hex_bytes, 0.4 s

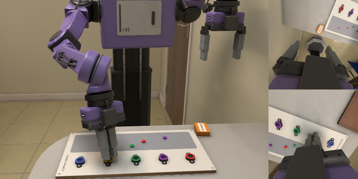R -61 351 521, 15 96 -23, -83 0 -56, 11. L 256 149 724, 0 100 0, -99 0 -17, 94. Camera 379, 0 33 94, 100 0 0

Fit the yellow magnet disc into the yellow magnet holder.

7F580382D800800800FFA800800800800800800000
